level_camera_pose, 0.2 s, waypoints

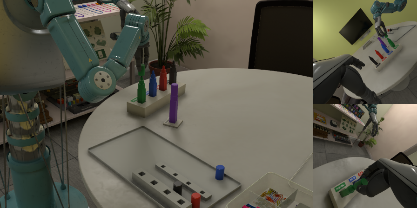R -47 549 1413, 0 100 2, 23 -2 97, 19, tips 16 29 125, 21 62 126, 4 63 125. L -105 513 1802, 19 97 -18, -72 26 64, 96, tips 15 12 123, 21 -106 124, 4 -106 125. Base. Camera 747, 1 45 89, 100 -2 0
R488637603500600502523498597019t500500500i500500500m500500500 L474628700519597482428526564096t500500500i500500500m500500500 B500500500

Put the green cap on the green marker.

R488637603500600502523498597003t501509498i499493498m500498500
